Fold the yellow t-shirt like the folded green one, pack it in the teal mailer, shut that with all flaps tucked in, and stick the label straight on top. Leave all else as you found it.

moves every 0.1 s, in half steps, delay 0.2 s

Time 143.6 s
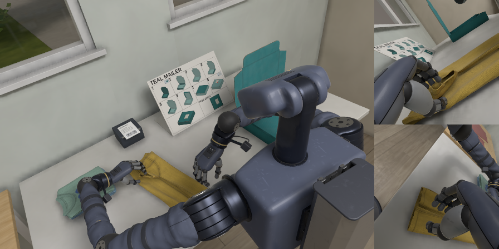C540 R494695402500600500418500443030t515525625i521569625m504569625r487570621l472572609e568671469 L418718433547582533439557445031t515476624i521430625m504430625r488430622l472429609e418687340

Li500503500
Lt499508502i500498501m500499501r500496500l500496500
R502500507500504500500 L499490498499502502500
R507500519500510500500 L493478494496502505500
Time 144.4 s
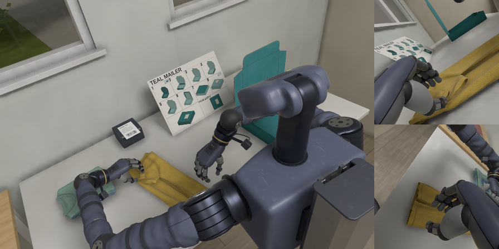C540 R495694406500600500414500448030t515525625i521569625m504569625r487570621l472572609e571671470 L416714432544584531437554444029t515475624i521431625m504431625r488430622l472428609e416684339

R518500551500528500500 L504460493490496514500e486464483
R518498553500528500500 L512464495488490513500
R517498555500528500500 L524468495485484515500
R519498556500528500500 L538470497485480515500
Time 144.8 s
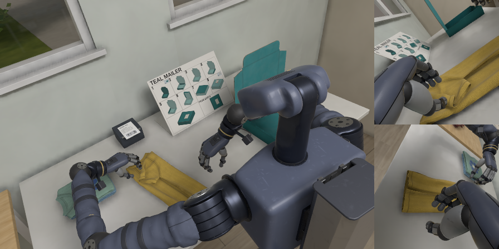C540 R499694418500600500405500468030t515525625i521569625m504569625r487570621l472572609e581670472 L416704430534591524433541438030t515476624i521431625m504431625r488430622l472428609e414677336

R521498556500530500500 L557472498486478513500
R521498556500530500500 L573474500486478513500
R519498556500528500500 L585476502486480513500
R516498553502528501500 L594478504486480513500
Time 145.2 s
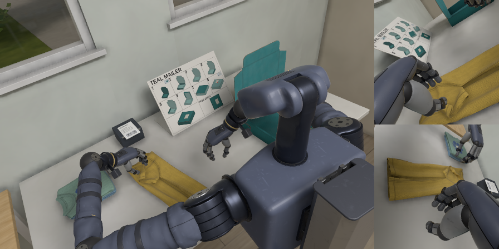C540 R502694429500600499401500488030t515525625i521569625m504569625r487570621l472572609e592670472 L424699429522596518438528426030t515476624i521431625m504431625r488430622l472428609e412671329

R515500548502526501500 L600482506486480513500
R514500544500524500500 L605486505488480511500
R514498539501522498500 L602490507489482509500
R511498534501520498500 L596494507490486507500
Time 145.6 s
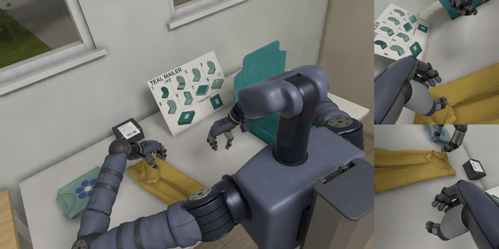C540 R506694440499600500400499509030t515525625i521569625m504569625r487570621l472572609e600669472 L443695430510599509448513415030t515476624i521431625m504431625r488430622l472428609e411667330

R508498529500518500500 L585496508491488508500
R508500523500514500500 L575496507494488507500e508510573
R506500514500510500500 L551498504495492503500e504500549
L520500502e504502522
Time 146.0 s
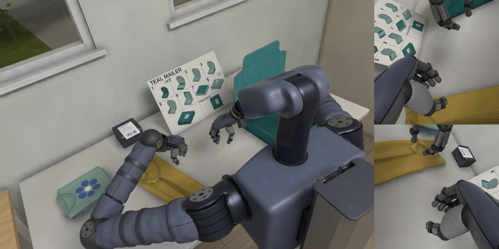C540 R509693449500600499403500526030t515525625i521569625m504569625r487570621l472572609e604668472 L466693431501600502459502409030t515476624i521431625m504431625r488430622l472428609e411671345

L502500499500500500500e503504505
R498500499
hold
B498500505
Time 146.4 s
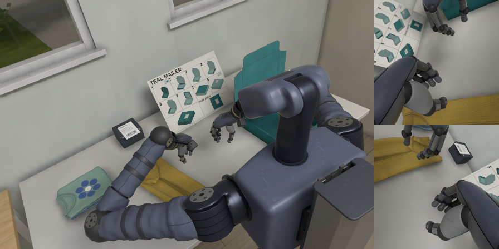C540 R509693450500600499404500529030t515525625i521569625m504569625r487570621l472572609e605668471 L471693431500600500461500408030t515476624i521431625m504431625r488430622l472428609e412671352

B495500518
R499498498 B490500535
R497498495 L497498495 B485499551
B482499561
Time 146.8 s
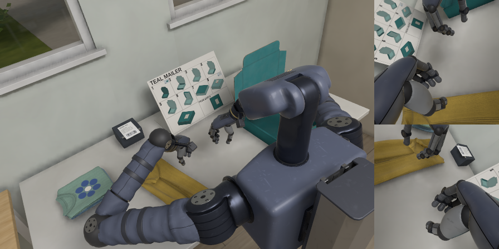C540 R508694449500600499404500527030t515525625i521569625m504569625r487570621l472572609e603668472 L470693429500600500463500407030t515476624i521431625m504431625r488430622l472428609e413671348

R499498496 B481499564
B481499562
B483499556
B486499544
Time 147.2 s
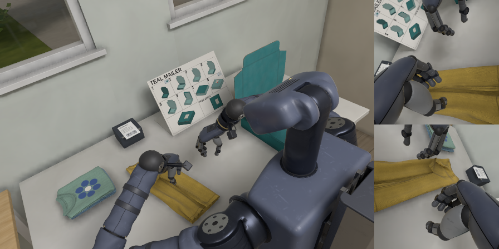C540 R493693431500600499400500507030t515525625i521569625m504569625r487570621l472572609e585668473 L460693404500600501482501402030t515476624i521431625m504431625r488430622l472428609e419671318

B491500528
R501500502 B496500511
R503502505 L500502506
hold
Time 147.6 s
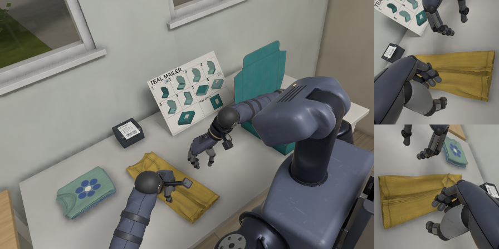C540 R487693419500600500400500495030t515525625i521569625m504569625r487570621l472572609e570668472 L457693389500600501493501400030t515476624i521431625m504431625r488430622l472428609e429671294

hold
hold
R503510488 L509512496
R506524479 L520526495
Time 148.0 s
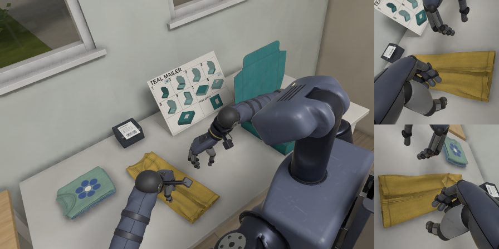C540 R487693420500600499400500495030t515525625i521569625m504569625r487570621l472572609e571668471 L457693390500600500494500400030t515476624i521431625m504431625r488430622l472428609e429671294

R509540469 L531542492
R512554460 L539554488
R513564456502502501500 L543564488
R512572458 L543570489
